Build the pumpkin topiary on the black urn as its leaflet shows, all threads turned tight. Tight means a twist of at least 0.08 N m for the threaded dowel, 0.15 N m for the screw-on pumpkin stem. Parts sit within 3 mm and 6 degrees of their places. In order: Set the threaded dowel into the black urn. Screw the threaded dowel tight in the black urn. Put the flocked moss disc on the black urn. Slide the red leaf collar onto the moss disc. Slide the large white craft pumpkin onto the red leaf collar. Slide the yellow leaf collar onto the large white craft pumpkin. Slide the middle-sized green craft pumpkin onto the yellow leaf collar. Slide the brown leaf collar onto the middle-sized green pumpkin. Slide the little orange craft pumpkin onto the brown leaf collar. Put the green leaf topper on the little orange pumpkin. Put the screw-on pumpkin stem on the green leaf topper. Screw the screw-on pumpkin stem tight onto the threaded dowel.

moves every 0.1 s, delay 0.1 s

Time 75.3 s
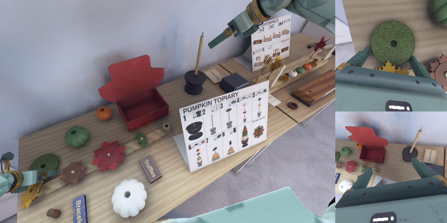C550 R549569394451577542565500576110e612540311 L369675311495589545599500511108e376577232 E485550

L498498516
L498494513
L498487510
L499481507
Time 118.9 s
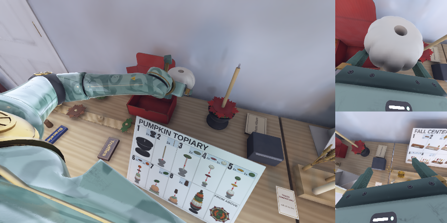C550 R651570307498577564600500503110e632540204 L516612379535567565588500453109e423572333 E533550

L544477481500506499500
L544477481501506500500
L544477481501507500500
L544476480500507499500
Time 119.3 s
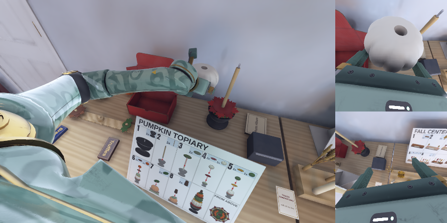C550 R651570307498577564600500503110e632540204 L536602371541567562583500444109e439574337 E533550

L543476480500507499500
L543477481500507500500
L543477481500506500500
L544476480500506499500
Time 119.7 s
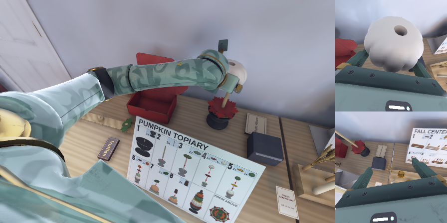C550 R651570307498577564600500503110e632540204 L555592362547567557577500436109e457572340 E533550

L544476480500507499500
L543476481501507499500
L541477481501506499500
L532482485500505499500
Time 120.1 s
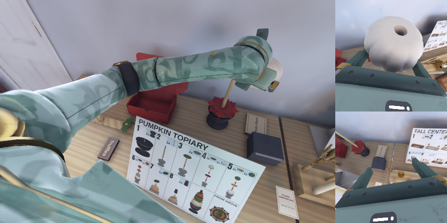C550 R651570307498577564600500503110e632540204 L575582354553567552570500429109e475567338 E533550

L522487490500504500500
L512492494
L505496497
hold
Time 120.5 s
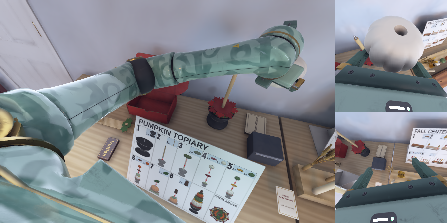C550 R651570307498577564600500503110e632540204 L583578350555567550567500426109e485563336 E533550

hold
hold
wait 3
L494499511501500498500
L487500524502500497500
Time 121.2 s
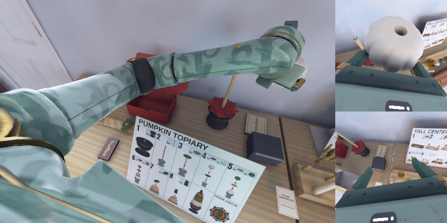C550 R651570307498577564600500503110e632540204 L583578350555567550567500426109e485563336 E533550

L481501535503500497500
L479501542504500496500
L478500544504500495500
L478501543504500495500
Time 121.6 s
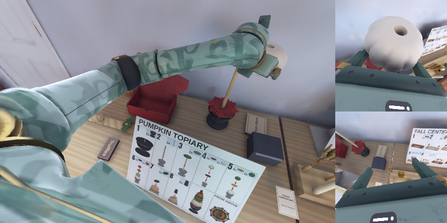C550 R651570307498577564600500503110e632540204 L576579366559562553567500426109e475564339 E533550

L481503536504500496500
L486505525503500498500
L492511513502500499500
L497516504
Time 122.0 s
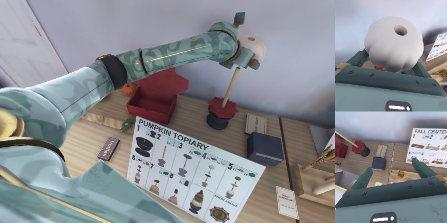C550 R651570307498577564600500503110e632540204 L569582381562556555567500426109e464565342 E533550

L500517500
L500515499
L499514499
L499514499
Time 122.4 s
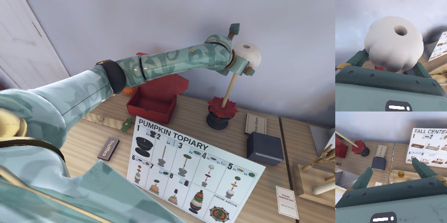C550 R651570307498577564600500503110e632540204 L569589381562556555567500426109e464568341 E533550

L499521501
L499530501
L499535501
L499536501
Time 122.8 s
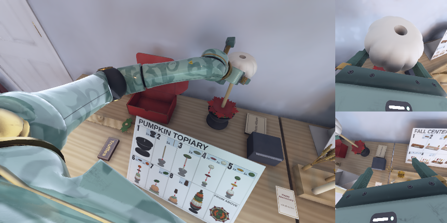C550 R651570307498577564600500503110e632540204 L569599381562556555566500425109e463572339 E533550

L499536501
L499537501
L499538501
L499537501
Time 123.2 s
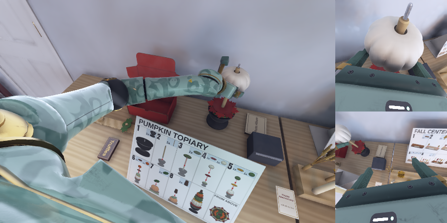C550 R651570307498577564600500503110e632540204 L569615381562556555566500425108e464578336 E533550

L499538501
L499537502
L499536502
L499535502
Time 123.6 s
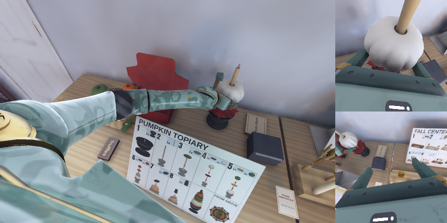C550 R651570307498577564600500503110e632540204 L569632381562556555566499425108e466584332 E533550

L499528502
L499520502
L499513502
L499508502
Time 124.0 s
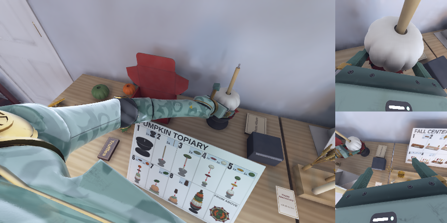C550 R651570307498577564600500503110e632540204 L569643381562556555566500425108e470588328 E533550

L499504502
hold
hold
hold
L500500500500500500500
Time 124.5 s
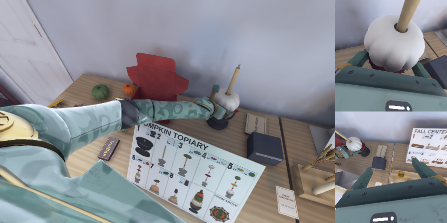C550 R651570307498577564600500503110e632540204 L569644381562555555566500425106e470589327 E533550

hold
hold
hold
hold
L500499500
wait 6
L500500501500500500510
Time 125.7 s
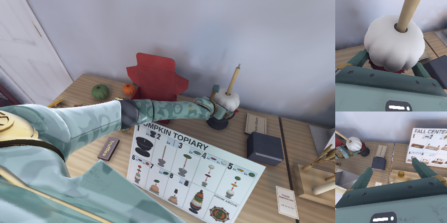C550 R651570307498577564600500503110e632540204 L569644380562555555566500425106e470589327 E533550

R499501499 L499501502
L499501501499499500500
L498499499
L492492493
